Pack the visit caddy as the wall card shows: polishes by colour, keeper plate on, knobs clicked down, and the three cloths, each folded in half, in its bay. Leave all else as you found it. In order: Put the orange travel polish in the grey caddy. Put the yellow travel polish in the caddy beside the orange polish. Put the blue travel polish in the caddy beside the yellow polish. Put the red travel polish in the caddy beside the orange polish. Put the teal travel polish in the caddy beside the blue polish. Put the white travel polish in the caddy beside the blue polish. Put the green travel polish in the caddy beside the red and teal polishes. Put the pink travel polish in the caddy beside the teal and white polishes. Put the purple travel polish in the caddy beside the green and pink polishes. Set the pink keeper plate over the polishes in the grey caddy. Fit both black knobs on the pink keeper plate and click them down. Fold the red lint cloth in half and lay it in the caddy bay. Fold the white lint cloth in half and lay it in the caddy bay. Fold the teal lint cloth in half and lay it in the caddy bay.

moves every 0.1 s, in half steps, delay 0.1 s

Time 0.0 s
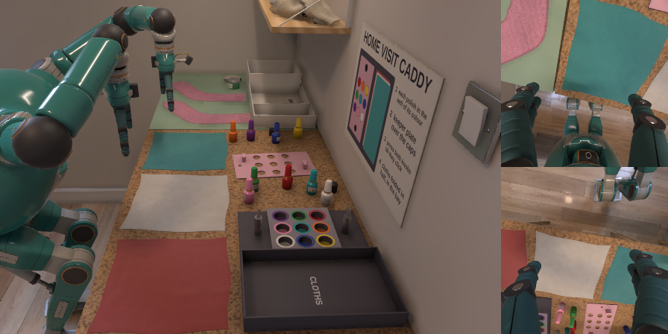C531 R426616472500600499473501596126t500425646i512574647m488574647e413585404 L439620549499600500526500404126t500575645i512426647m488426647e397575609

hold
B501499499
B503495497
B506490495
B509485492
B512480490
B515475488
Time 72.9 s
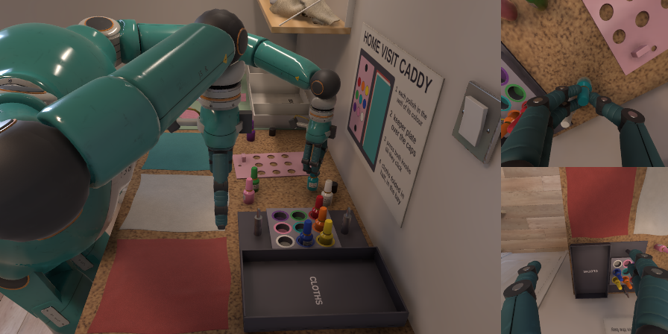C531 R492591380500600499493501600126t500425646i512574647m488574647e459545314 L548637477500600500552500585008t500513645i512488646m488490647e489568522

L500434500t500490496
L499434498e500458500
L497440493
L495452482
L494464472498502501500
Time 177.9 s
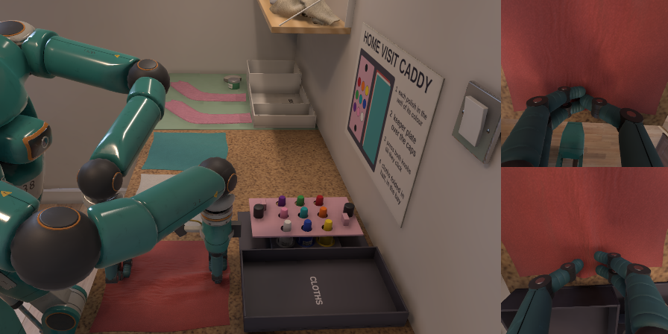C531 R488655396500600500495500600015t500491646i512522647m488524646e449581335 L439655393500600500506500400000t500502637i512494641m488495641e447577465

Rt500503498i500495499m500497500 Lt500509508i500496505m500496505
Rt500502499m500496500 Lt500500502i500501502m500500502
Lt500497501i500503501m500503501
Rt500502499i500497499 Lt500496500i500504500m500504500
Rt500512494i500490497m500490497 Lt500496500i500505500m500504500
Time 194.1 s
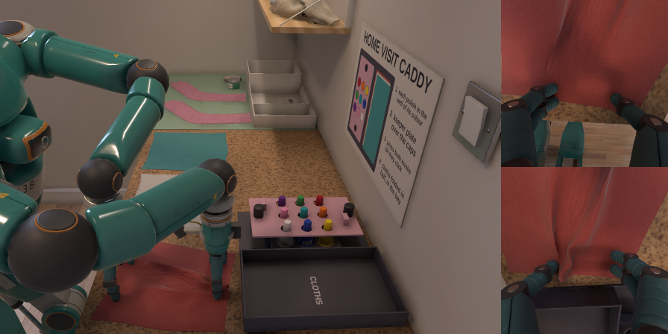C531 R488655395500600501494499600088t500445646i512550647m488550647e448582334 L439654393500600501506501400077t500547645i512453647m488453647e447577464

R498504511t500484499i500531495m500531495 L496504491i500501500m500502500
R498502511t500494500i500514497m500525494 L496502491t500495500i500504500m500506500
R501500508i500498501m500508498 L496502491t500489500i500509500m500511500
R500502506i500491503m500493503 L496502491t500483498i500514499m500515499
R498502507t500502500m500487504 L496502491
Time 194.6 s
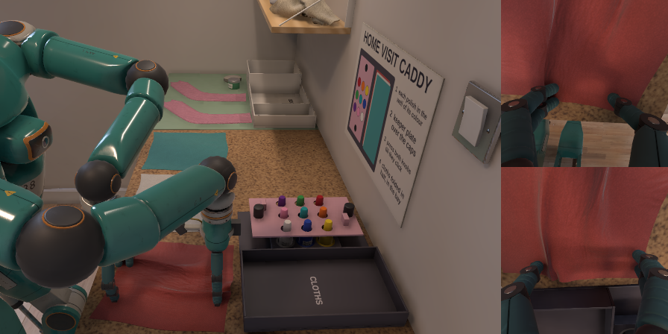C531 R488655398500600500494500600126t500429645i512573645m488580644e449582336 L439654391500600501506501400063t500538645i512458647m488457647e446577463

R499504509i500495501m500488503 L496502491i500510499m500511499
R499504509t500507502i500495502m500495503 L498502490t500508501i500497500m500498500
R498504507t500513503i500491503m500492504 L499504492t500517502i500487501m500488501
R499504509t500518503i500488503m500489504 L497504493i500485501m500486501
R499506509 L498504494i500486500m500486501
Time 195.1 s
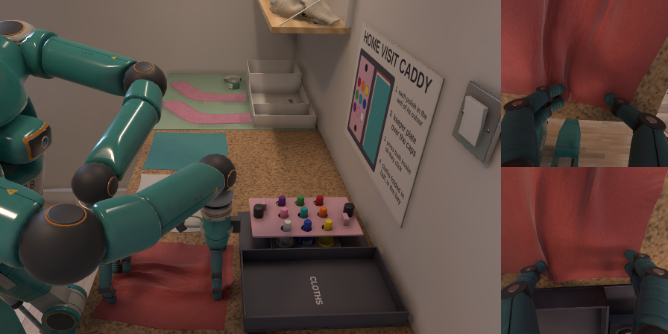C531 R488655400500600501494499600111t500438647i512564648m488567649e449582338 L438654388500600500506500400069t500544646i512458647m488459647e446577461

R499508509 L499504496t500503500i500488499m500488500
R498508507t500507501i500496501m500495501 L499504496
R498506507t500502500i500499500m500499500 L499504496i500499500
R500506506t500499499i500502499m500501499 L497504497i500505501m500493500
R500504504t500497499
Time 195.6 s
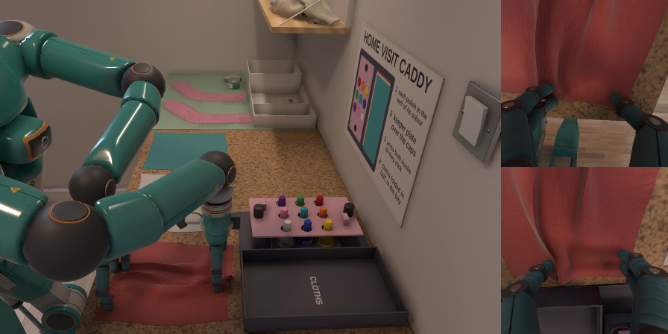C531 R488654402500600501494499600098t500444647i512557649m488561649e450582339 L438654387500600500506500400080t500547646i512449646m488451646e445578459

Ri500504498m500503498 Li500505500
Lm500497500
Rt500499499 Li500505500m500498500
Ri500501499 Li500504500
Rm500502499 Li500504500m500499500
Lm500499500
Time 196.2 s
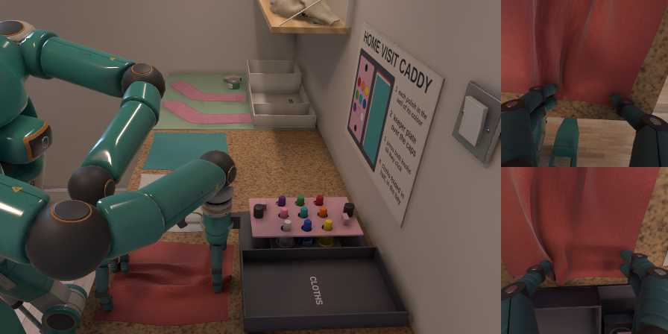C531 R488655402500600500494500600103t500441646i512561647m488562648e450582339 L438654387500600500506500400078t500547646i512454646m488451646e445577459

R501498502 L498500501m500501500
R500492500 L498494501
R500486500 L500486500m500502500
R500480500t500490500i500507500m500505500 L503480501i500499500m500502500
R500478500 L500476500i500498500m500503500
R500474500 L500474500m500502500
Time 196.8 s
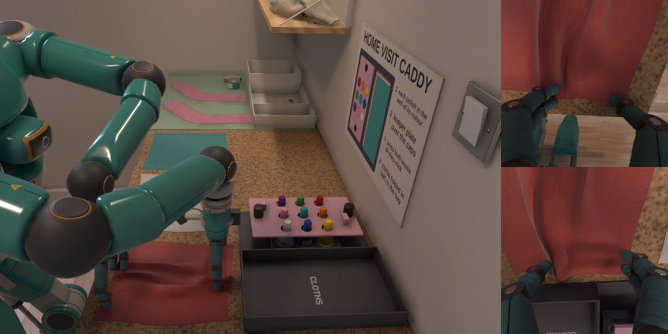C531 R488651402500600500494500600115t500434646i512566647m488567647e450580339 L438650387500600500506500400076t500547646i512455646m488453646e446575459

R500476500 L500476500
R500478500 L500480500
R500484500 L500484500
R500488500 L500488500
R500494500 L500492500
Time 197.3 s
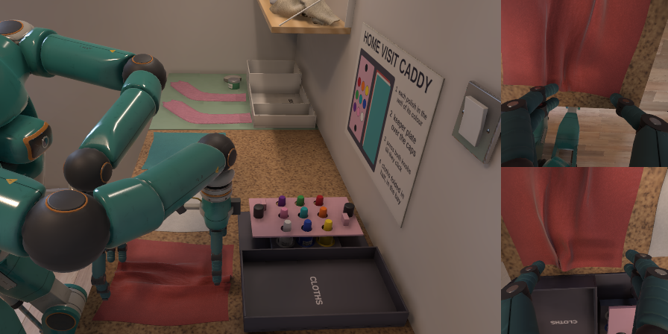C531 R488645402500600500494500600119t500431646i512568647m488568647e451578338 L438645387500600500506500400076t500547646i512454646m488454646e446572460

R500498500
hold
R500500500
hold
Rt500509500i500492500m500493500 Lt500492500i500509500m500509500
R499500498t500513500i500488500m500489500 L501500502t500489500i500512500m500512500
R499502496i500489500 L500500504t500490500m500511500
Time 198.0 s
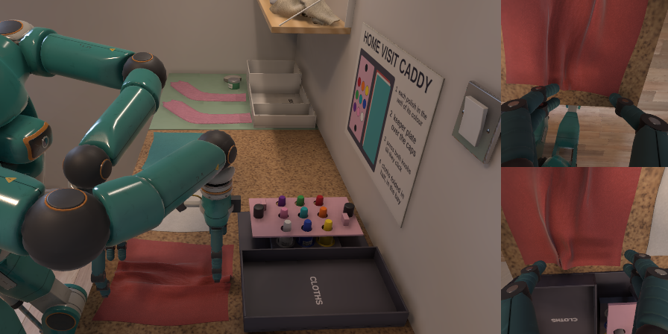C531 R488645402500600500494500600101t500441646i512559647m488560647e451578338 L438645387500600500506500400060t500539646i512462647m488462647e446572460

R500502496t500507499i500489499m500490499 L500502506t500497500i500503500m500503500
R502502493i500489500m500490500 L503502507t500488498i500509499m500510499
R501502491t500503500i500488500m500489500 L504502511t500496500i500503500m500503500
R499502487t500505500i500487500m500488500 L505502513t500488498i500510499m500509499
R499502485t500508500i500488500m500489500 L504502516503500501500t500504501i500497501m500497501
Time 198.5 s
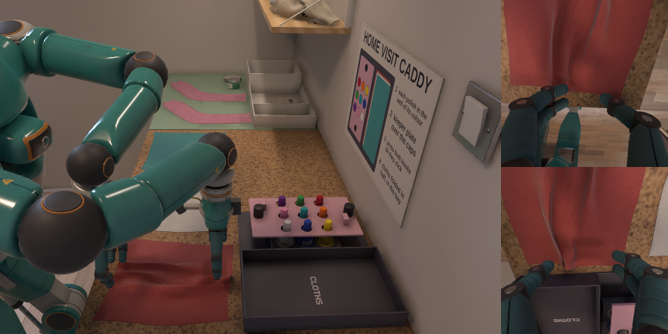C531 R488645400500600500494500600081t500447646i512544647m488547647e450578337 L438645390500600500506500400044t500531645i512470646m488469646e447572462

R501502485502500499500t500509500i500495500m500489500 L505502518
R502504482t500509500i500495500m500495500 L506502521
R501504480t500508500m500496500 L508502521t500503500m500498500
R502502482t500508500 L508500521502500499500
R501502485t500504500i500494500m500493499 L505502519
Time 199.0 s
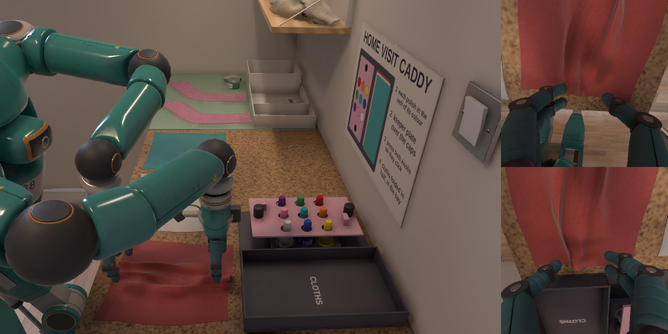C531 R488646395500600501494499600060t500459646i512536646m488537647e448578333 L440646395500600501506501400052t500535646i512466647m488466647e448572467

R501504485t500502500i500499500m500499500 L505502518
R501508487t500506499i500496499m500495499 L506504515
R500510489t500502500i500502500m500502500 L505506513
R499510492 L504508509
R500512494 L503510507
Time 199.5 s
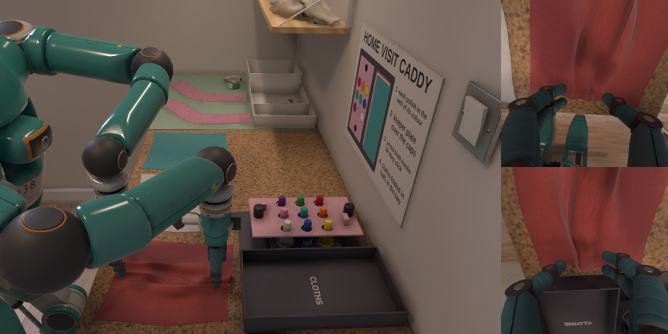C531 R488648392500600501494499600053t500464645i512534646m488534646e447579330 L441647399500600502506502400052t500535645i512466647m488466647e448572470

R500514496 L500514506
R501516497 L500516504
R500514500 L501516502
R500514500 L502516499
R500512500 L500514500
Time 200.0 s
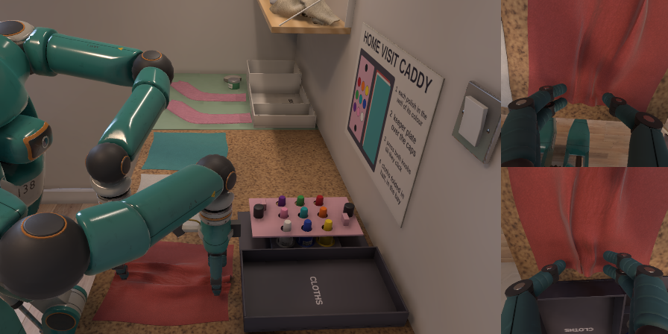C531 R488652392500600501494499600055t500463645i512535647m488536646e447581330 L442651400500600502506502400052t500535645i512466647m488466647e448574471

R500510500 L500512500
R500508500 L500510500
R500508500 L500508500
L500506500
R500502500
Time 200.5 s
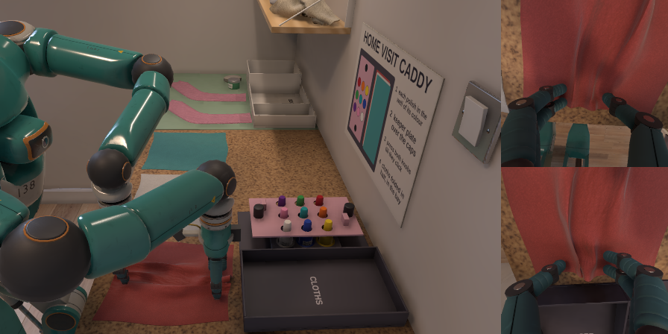C531 R488654392500600501494499600055t500463645i512535647m488536646e447582331 L441653400500600502506502400052t500535645i512466647m488466647e448576471

R500502500 L500502500
hold
hold
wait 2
R500504500 L500504500
R500506500 L500506500
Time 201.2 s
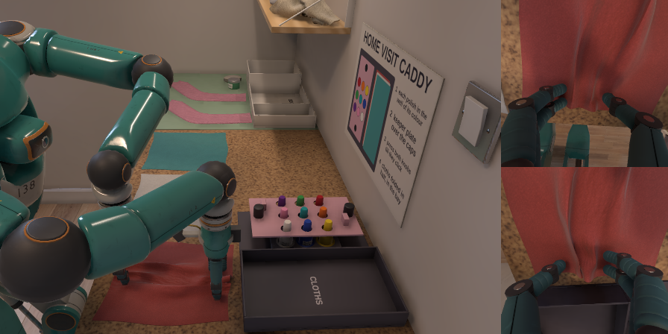C531 R488654392500600501494499600055t500463645i512535647m488536646e447582331 L441654400500600502506502400052t500535645i512466647m488466647e448576471

R500508500 L500506500
R500508500 L500506500
R500508500 L500508500
Ri500501500
Li500500499
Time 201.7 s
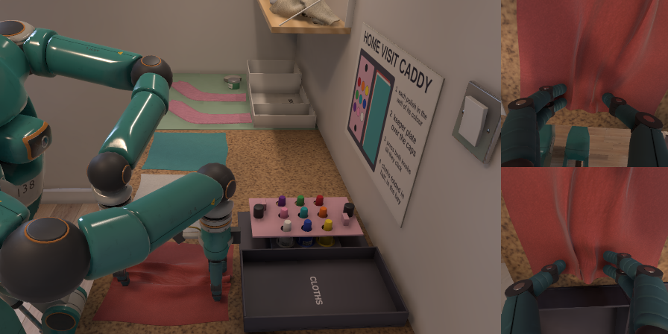C531 R488655392500600501494499600055t500463645i512535646m488535646e447582331 L441655400500600502506502400052t500535645i512466646m488466646e448577470

hold
hold
L501506502
Rt500499500i500502500m500501500
Ri500502501m500502501
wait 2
Rt500490500i500512500m500511500 L500506500t500510500i500491500m500491500
R500506500t500479500i500523500m500523500 L501504497t500521500i500483501m500480500
R499506503t500467498i500536498m500535498 L500504496t500527499i500482500m500474499
R500506504t500465496i500542495m500541495 L500504496t500525498i500488500m500475498
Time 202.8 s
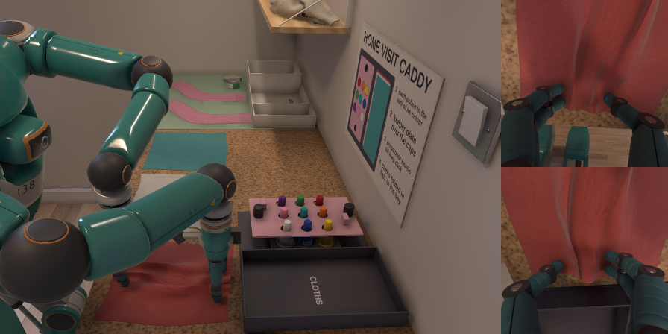C531 R489655391500600501494499600088t500445646i512550647m488551647e447582331 L441655399500600502506502400079t500550646i512453647m488454647e448577470

R498506507t500481498i500536492m500535492 L501504497t500518498i500493500m500481498
R500502504500500500500t500494500i500516496m500511498 L500504496i500497500m500494499
R501502502t500501501i500494502m500493502 L500504494502502499500t500505499m500506501
R501504502t500503501i500486505m500487505 L500504494t500499500i500498500m500509502
R500504504i500487504m500489503 L500504496t500487502i500504500m500506502
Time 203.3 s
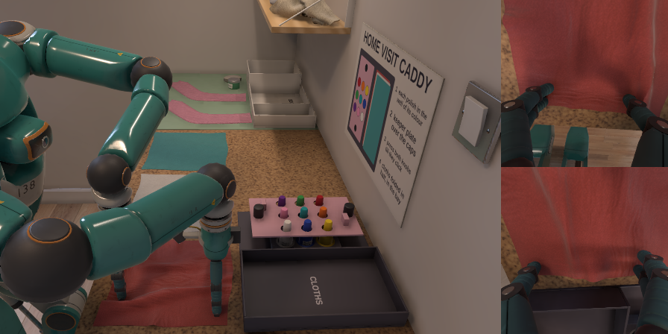C531 R488655393500600501494499600126t500426644i512577644m488575644e447583332 L442655398500600503506503400105t500565644i512446647m488441646e447577468

R500504504t500505502 L500504496t500477502i500511500m500509502
R499506503t500510503i500494502m500493502 L500506496t500467501i500519500m500516502
Rt500518505i500489504m500488504 L499506498t500463498i500522499m500522501
R501506502t500525505i500483504m500483504 Lt500472497i500514499m500518500
Rt500522504i500485503 L501508502t500486498i500506499m500512499
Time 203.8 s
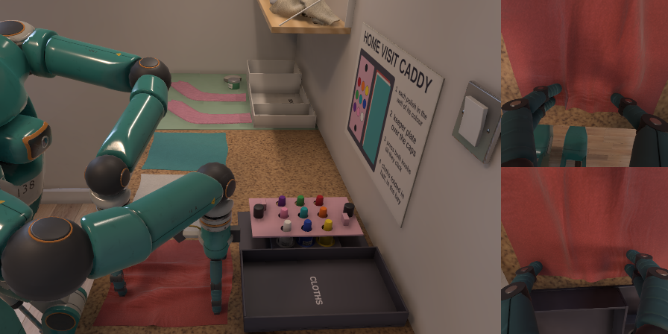C531 R488655393501600501494499600118t500431645i512567647m488566647e447583332 L442654397500600502505502400061t500536645i512466646m488452648e447577468

Rt500517503i500489502m500489502 Lt500496499i500504499m500514498
R499510498t500510502i500494501m500494501 Lt500497500i500506499m500515498
R499508498t500506500i500497500m500497500 L501504497t500499501i500504500m500512499
R499506498t500503500i500499500m500499500
Rt500502499i500500499m500499499 Li500501501m500505500
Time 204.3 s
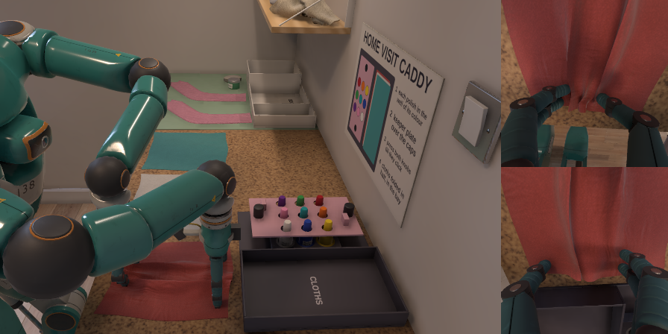C531 R488655394500600501494499600102t500441647i512560648m488560648e447583332 L442655397500600502505502400040t500526644i512473645m488465646e447577467

Rt500501499m500499499
Rt500500499m500500499 Lt500502501
Rm500499499
Lm500502500
R497500499 L500500500t500502501
R497492499i500499499 L500492500
R499480498 L500482500t500502501
R502468499t500495500i500504499m500505500 L500470500
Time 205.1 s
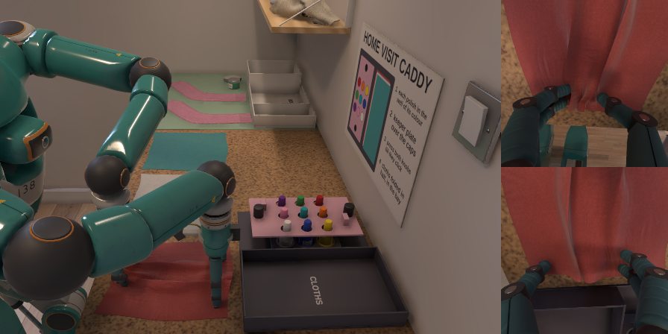C531 R488654394500600501494499600101t500440646i512559647m488558647e447582332 L442653397500600502505502400040t500528645i512473646m488467646e447576467

R500462500t500492500i500508500m500509500 L500462500t500506501i500494501m500500501
R500458500m500508500 L500458500t500514501i500485501m500492501
R500458500i500504500 L500458500t500522500i500478500m500483500
R500460500 L498460501t500521500i500479500m500481500
R500466500 L500466500
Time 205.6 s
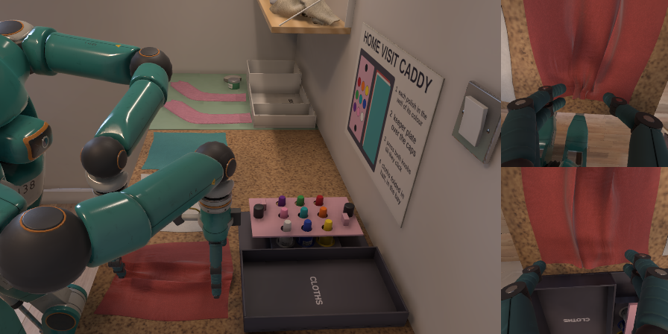C531 R488642393500600501494499600117t500432646i512567647m488567647e448577330 L442642397500600502505502400076t500547646i512454647m488454647e448569468

R500476500 L500476500
R500486500 L500486500
L500494500
hold
hold
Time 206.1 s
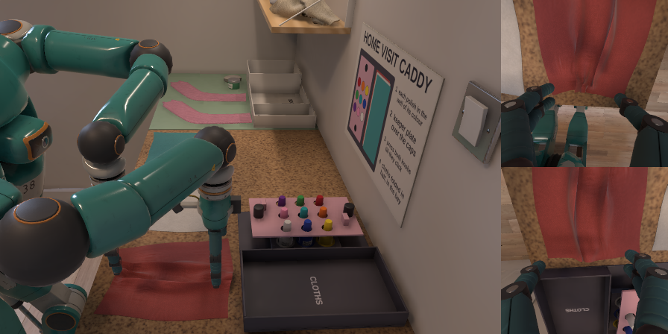C531 R488638393500600501494499600118t500432646i512567647m488567647e448575330 L442638397500600502505502400090t500554646i512448647m488447647e448567469

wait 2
R500500500500502500500t500509500i500492500m500492500 L501500502500496500500t500490500i500508500m500508500
R499500496500506500500t500512500i500488500m500488500 L501500504500494500500t500486500i500511500m500511500
R495500493500510500500i500489500m500489500 L502502506498490501500i500511500m500511500
R495502491500516500500t500507500i500489500m500489500 L504502509498484501500i500511500m500512500
R495502487500522500500t500504500i500489500m500488500 L505500513500476500500i500512500m500512500
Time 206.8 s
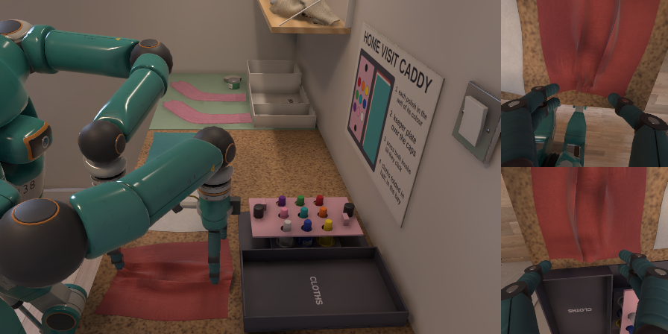C531 R488638392500600501502499600093t500444646i512554647m488555647e447575329 L442638398500600502513502401065t500541646i512459647m488459647e448568470

R494502483500528500500t500504500i500489500m500488500 L506500515500472500500t500498500i500511500m500511500
R491502482501532502500t500506500i500489500m500488500 L506502517500468500500t500491500i500505500m500505500
R488502481501534502500t500507500i500488500m500488500 L508502521498466501500t500495500i500504500m500504500
R488500479498536501500t500508500i500488500m500488500e491492482 L509502522498464501500t500495500
R488500481498536501500t500509500i500489500m500489500 L508502521499464498500t500498499i500503499m500503499
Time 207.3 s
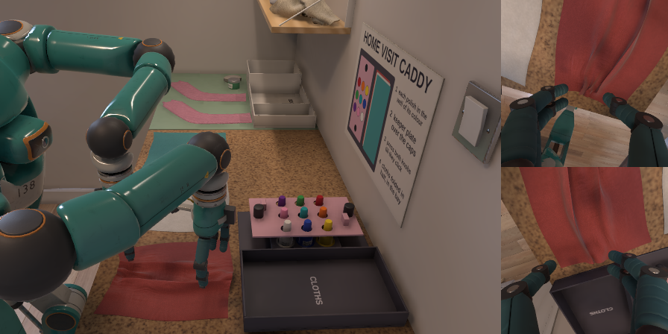C531 R485639388500600501528499596070t500451646i512539647m488539647e445575324 L444638402499600501539501408049t500535646i512469647m488469647e449568476

R487502482500536500500t500509500i500495500m500495500 L510502520499464498500t500491498i500507498m500507498
R485504482500536500500t500509500i500496500m500496500 L511504517500464500500t500497499i500502499m500502499
R485502482500536500500t500511500 L513502517498464501500t500499500i500498500m500499500
R483502483499536503500t500505499i500493499m500493499 L513502518498462501500t500502501m500497501
R481504484499536503500i500499500m500499500 L515504518500464500500
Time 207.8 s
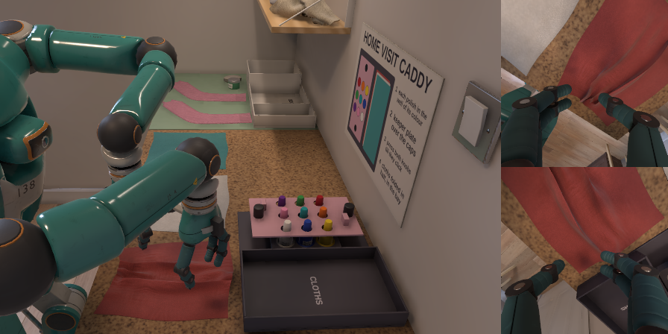C531 R482639383500600501558499581048t500465646i512531647m488530647e442575319 L447639407500600500567500426041t500530645i512472646m488472646e449569482

R479504484500536500500t500506498i500497499m500497499 L517504517500464500500
R477504485499536498500t500503500i500502500m500502500 L519502516500464500500
R476504488500536500500 L521502516500464500500
R475504490500536500500 L523504515500464500500
R474506489500536500500 L525504514501464502500
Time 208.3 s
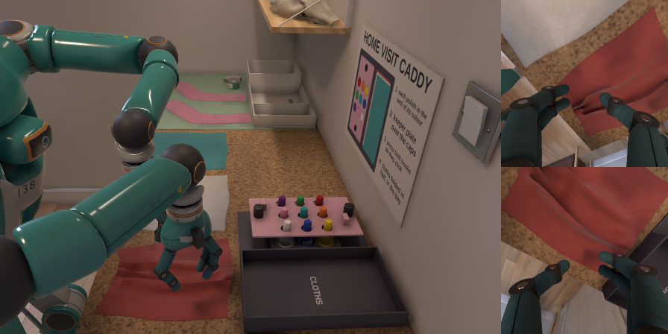C531 R475640379500600500584500555043t500469645i512529646m488529646e438575314 L452640412499600500590500456044t500531645i512470646m488471646e449570486

R473504491502536499500e487494482 L526504511501464502500
R474504493502536499500 L525504510500464500500
R474504495500536500500 L524504508500464500500
R475504497500534500500 L524504508500466500500
R477504496500528500500 L522504507500470500500
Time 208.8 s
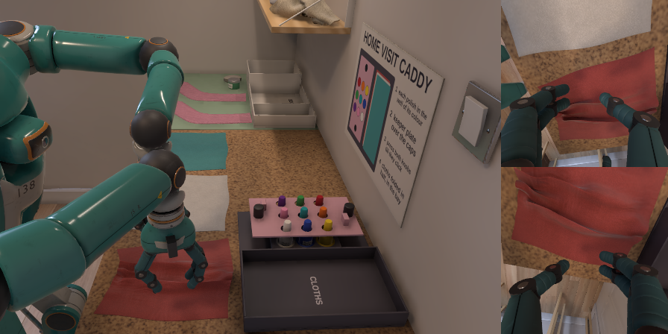C531 R468641377501600500596499527043t500469645i512530646m488529646e435575310 L458641415498600500599501485044t500531645i512470646m488471646e449571488

R481504496500524500500 L519502504500476500500
R484502498500520500500 L514502503501482502500
R489502498500516500500 L510502503501486502500
R491502499500510500500 L507502502500490500500
R496502500500506500500 L504502500499494498500
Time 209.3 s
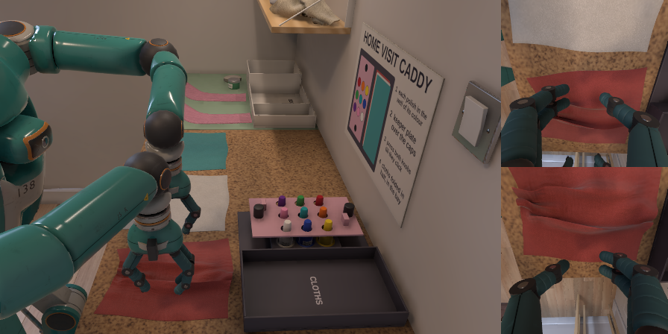C531 R464642376501600500600499507043t500469645i512530646m488529646e434575308 L463642416498600500600502505044t500531645i512470646m488471646e449571488

L503500501500496500500
R500500500
hold
hold
R500504500 L500504500
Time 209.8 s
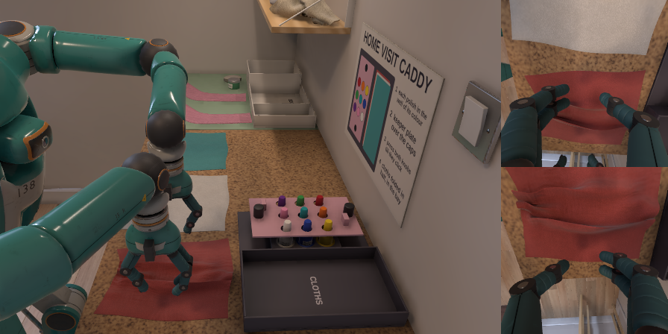C531 R464642376501600500600499506043t500469645i512530646m488529646e433575308 L463642416498600500600502507044t500531645i512470646m488471646e449571488

R500510500 L500510500
R500520500 L498520501499502498500
R500528500 L498528501
R498534501 L498534501
R498536501 L500536500
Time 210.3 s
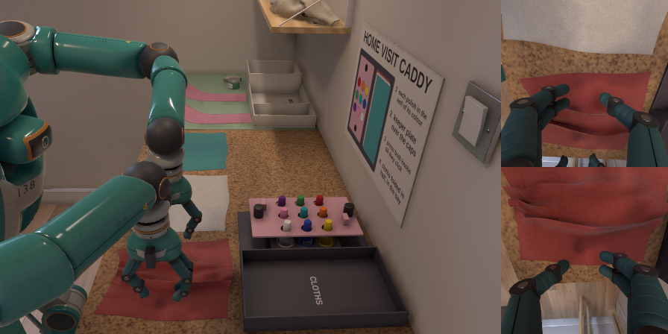C531 R464648376501600500600499506043t500469645i512530646m488529646e433579309 L463647416499600499600502506044t500531645i512470646m488471646e448575488

R499532498 L500532500
R499526498 L500526500
R500518500 L499518498
R501512502 L499512498
hold
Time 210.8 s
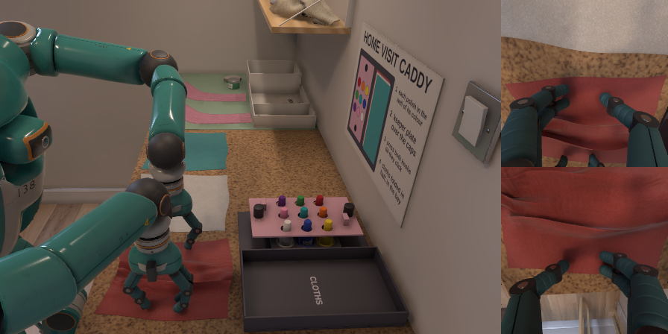C531 R463654376501600500600499506043t500469645i512530646m488529646e433582309 L462654416498600499600502506044t500531645i512470646m488471646e448578487

hold
hold
R500502500 L501502502
R500504500 L501504502
R500506500 L500506500
R499506498 L500506500
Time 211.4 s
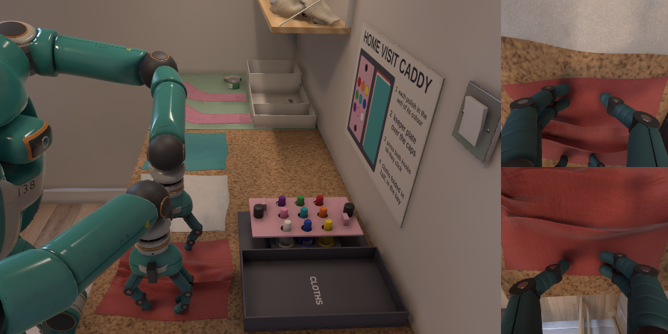C531 R464654376501600500600499506043t500469645i512530646m488529646e433582309 L463654416499600499600502506044t500531645i512470646m488471646e448579487

L500506500
R500506500 L500508500i500500501
hold
L500506500m500499500
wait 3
R500506500500500500500m500501500 L500504500
R502504499
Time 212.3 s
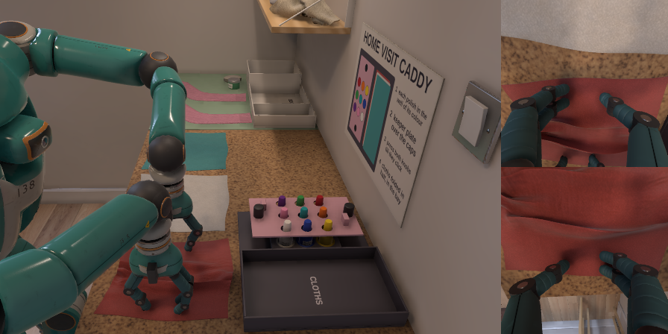C531 R463655376501600500600499506043t500469645i512530646m488530646e433582310 L463654416498600499600502506044t500531645i512470646m488470646e448579487

Rt500499501m500501501
R500504500500500500500
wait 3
Rt500505500i500495500m500495500 Lt500495500i500505500m500505500
L500506500
Rt500506500m500494500
Rt500501499i500495500 Lt500495500i500501500m500504500
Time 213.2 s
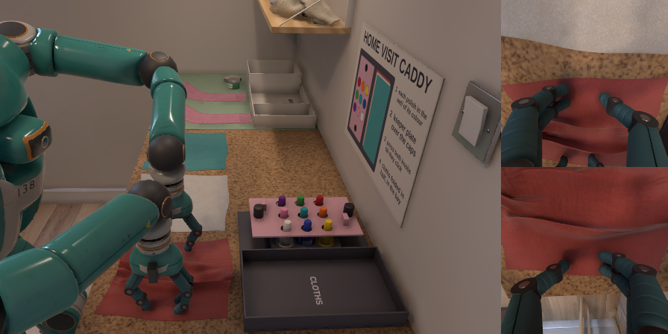C531 R463654376500600500600500506039t500470646i512526646m488527647e433582310 L462654416498600499600502506040t500529646i512471647m488474646e448579487

R502506499i500496500m500494499 Lt500495500m500504500
Ri500496500m500494499 Lt500494500m500504500
Ri500496500 L500506500501500502500t500499500i500501500m500504501
Rt500500501i500496500m500495500 L498504501i500501500m500504500
Ri500496500m500495500 Lm500505500
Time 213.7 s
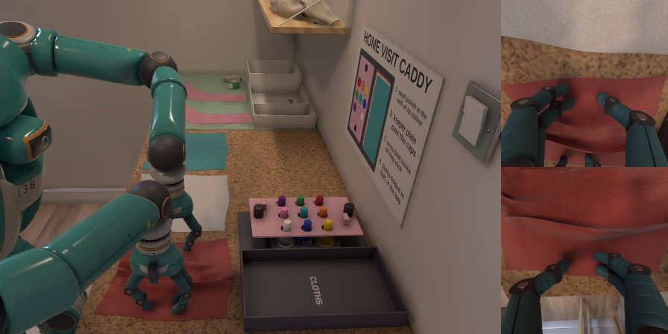C531 R464655376501600500600499506035t500469645i512520646m488523647e433582310 L463654416498600500600502506036t500527646i512470647m488479647e448579487

Ri500495500m500495500 L498506501m500506500
Ri500495500m500495500 Lm500505500
Ri500495500m500495500 Lm500505500
Ri500495500m500495500 Lm500506500
Rt500500499i500495500m500494499
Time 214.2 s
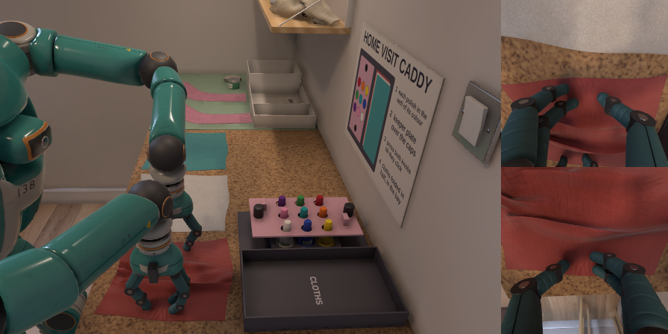C531 R464654376500600500600500506030t500469646i512514646m488519647e433582310 L463654416498600500600502506033t500528646i512470647m488486647e448579487

Ri500495500m500493499 Lm500506500
Ri500495500 L498508501m500506500
Ri500495500m500499500 Lm500506500
Ri500495500 L500506500t500495499i500502500m500503499
Ri500495500 Lt500492498i500505499m500505497
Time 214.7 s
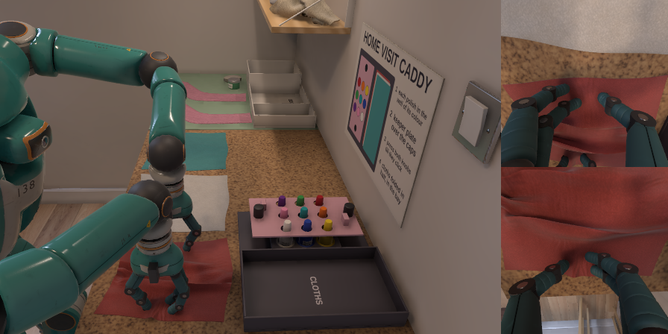C531 R464654377501600500600499506026t500469645i512507647m488517647e433582310 L462654416498600499600502506031t500528646i512471647m488490648e448579487

R497508499i500495500 Lt500489497i500508498m500507496
Ri500499499m500499499 Lm500507497
R495506498t500503500i500497499m500497499
Rt500507499i500495497m500494498 Lt500496499i500505500m500503500
Rt500508498i500493497m500493498 L501504502
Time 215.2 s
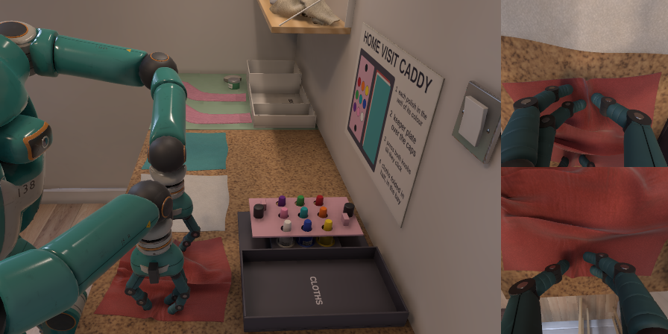C531 R464655376501600500600499506023t500470645i512506647m488515646e433582309 L462655416498600500600502506015t500518643i512476645m488497644e448579487

R497506499t500507498i500493497 Lt500498500m500502500
Rt500505499i500495499m500495499 L503506501t500498500i500505500m500502500
R500504500i500496500 Lt500498500m500502500
R500506500t500502500i500497500m500496499 Lt500498500i500506499m500502500
Rt500502500m500496499 Lt500498500m500502500
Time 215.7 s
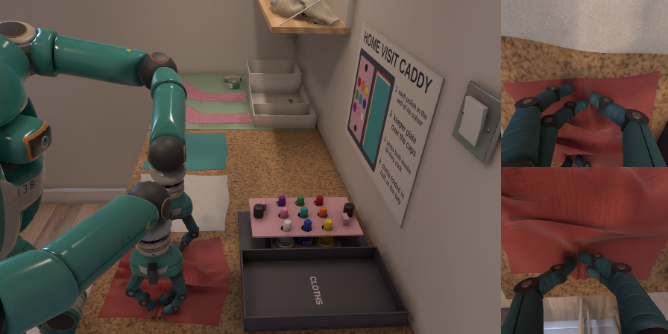C531 R464655376501600500600499506007t500479643i512498644m488509645e433583310 L462655416497600500600503506009t500514643i512476646m488500644e448579487

Rt500503500i500497499m500496499 Lt500498500i500507499m500502500
Rm500496500 L503506501
Rm500496500 Lt500498499m500502499
R500506500t500502500i500498500 Li500507499m500503499
Rt500503499m500496499
hold
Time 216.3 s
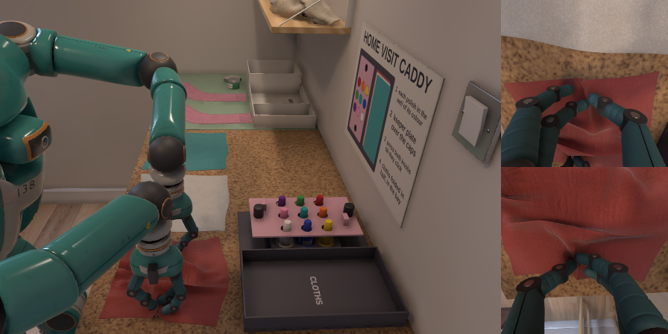C531 R464655376501600500600499506002t500481643i512495644m488506645e433583310 L462655416497600500600503506008t500514643i512477646m488501645e448579487

Rt500503500
hold
hold
Rm500497500
Rt500502500m500497500
hold
Rt500503499
R500506500m500497499 L504504500
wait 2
L503504501
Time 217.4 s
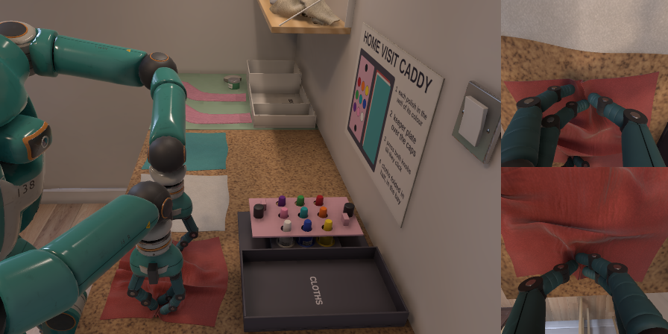C531 R464655376501600500600499506000t500482644i512495644m488504645e433583310 L462655416497600500600503506007t500514643i512479645m488501645e448579487

hold
Rt500510496i500493496m500491496 Lt500490496i500511497m500508496
R499504498t500520491i500486492m500484492 Lt500481491i500519494m500515492
Rt500525488i500482489m500481490 L503504501t500476487i500521492m500519488
Rt500523488 Lt500477487i500516494m500521488
Rt500523488 Lt500479488m500522488
R500504500 L500506500t500479488
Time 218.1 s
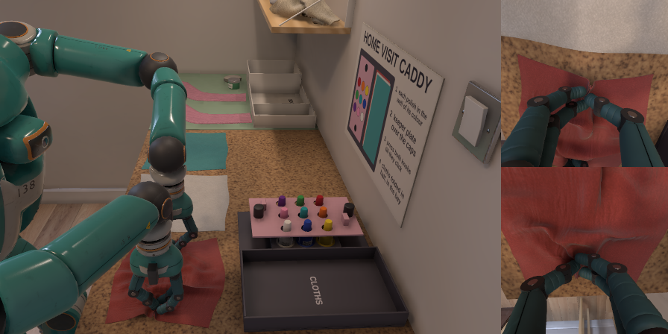C531 R464655376501600500600499506000t500486643i512495644m488498643e433583310 L462655416498600500600502506000t500508641i512495641m488501645e448579487

Ri500483489m500485491
Lt500479488i500510496m500522487
hold
L501504502
hold
Lt500478487
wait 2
R499500498 L500502500i500511495
R499494498 L501494502
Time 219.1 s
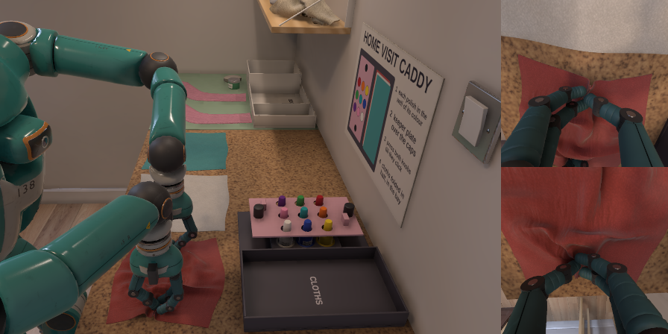C531 R463655376501600500600499506000t500486643i512495644m488498643e433583310 L462655416498600499600502506000t500507642i512494642m488501645e448579487

R501486497 L501486502
R501476497 L499476503
R501470497 L499470503
R501462497 L499464503
R500458496 L499460503
